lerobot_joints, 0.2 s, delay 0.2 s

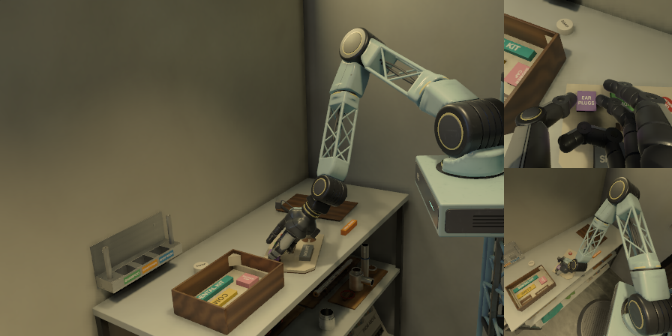R joints 63 68 34 134 5 -47 36, 588 -209 55, 63 -10 -77, -13 -99 2, 32, tips 0 -31 176, 30 35 178, 0 24 179, -30 -25 119. Torso joints 679. Camera 395 1313 838, 16 -94 -31, -99 -14 -6
{"j1.pos": 62.6, "j2.pos": 67.9, "j3.pos": 34.5, "j4.pos": 133.6, "j5.pos": 4.6, "j6.pos": -47.4, "j7.pos": 36.4, "grip.pos": 21, "thumb_x.pos": 0.0, "thumb_y.pos": -31.4, "thumb_z.pos": 175.7, "index_x.pos": 30.3, "index_y.pos": 34.8, "index_z.pos": 178.5, "middle_x.pos": 0.0, "middle_y.pos": 24.0, "middle_z.pos": 178.5, "ring_x.pos": -30.3, "ring_y.pos": -25.2, "ring_z.pos": 119.0, "t1.pos": 678.9}

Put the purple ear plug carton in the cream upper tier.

{"j1.pos": 62.2, "j2.pos": 68.4, "j3.pos": 34.2, "j4.pos": 133.4, "j5.pos": 4.8, "j6.pos": -47.9, "j7.pos": 36.3, "grip.pos": 11, "thumb_x.pos": 0.0, "thumb_y.pos": -28.7, "thumb_z.pos": 174.9, "index_x.pos": 30.3, "index_y.pos": 34.5, "index_z.pos": 178.4, "middle_x.pos": 0.0, "middle_y.pos": 19.5, "middle_z.pos": 177.3, "ring_x.pos": -30.3, "ring_y.pos": -25.3, "ring_z.pos": 119.8, "t1.pos": 678.8}
